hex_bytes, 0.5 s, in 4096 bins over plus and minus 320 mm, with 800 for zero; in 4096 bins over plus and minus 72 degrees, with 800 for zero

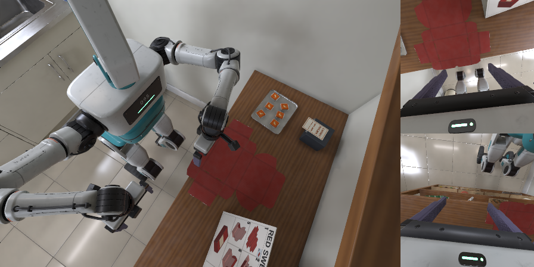R -189 774 42, 0 100 0, 55 0 84, 128. L 60 750 254, 0 100 0, -55 0 -84, 128. Base. Camera 1785, 4 92 39, 100 -4 0

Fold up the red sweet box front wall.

8087F87FF8008008000008018077FF8008008000007E87FF860
